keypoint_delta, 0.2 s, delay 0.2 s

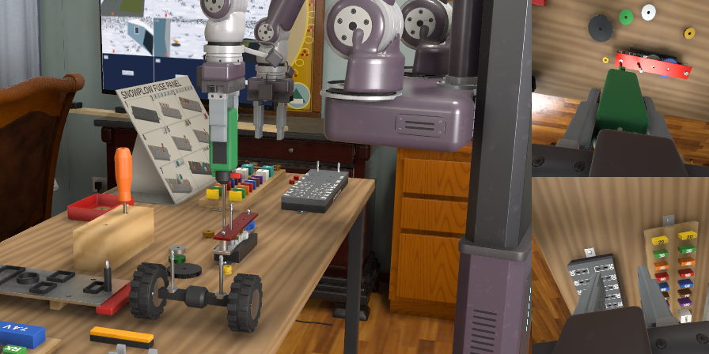R 14 277 1675, 0 100 0, -96 0 27, 40. L -69 216 1308, 1 100 -1, 27 0 96, 46. Base. Camera 461, 0 22 98, 100 -2 0

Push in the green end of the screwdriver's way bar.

R500500500 L500508500496499491502499510 B500500500
